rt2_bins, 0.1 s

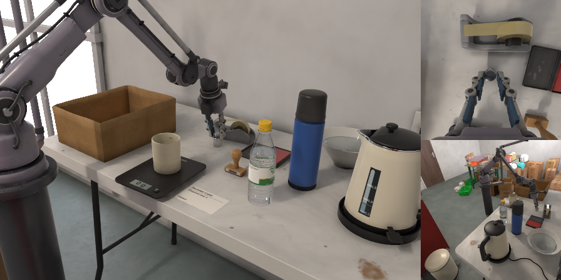R 479 410 54, 17 25 -95, 82 -58 0, 27. Camera 314 -720 535, 11 91 -41, 99 -12 1

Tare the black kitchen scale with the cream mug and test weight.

0 128 128 128 128 128 128 225
